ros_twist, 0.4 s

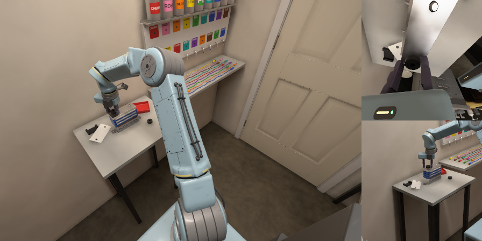R 638 -66 123, 0 0 -100, -83 -55 0, 38. Base. Camera -1 127 635, 52 -50 -69, -70 -72 0

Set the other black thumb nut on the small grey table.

twist: {linear: {x: -0.006, y: 0.035, z: 0.001}, angular: {x: 0.01, y: 0.00, z: -1.95}}
gripper: {position: 0.038}
cmd_vel: {linear: {x: 0.000, y: 0.000}, angular: {z: 0.000}}
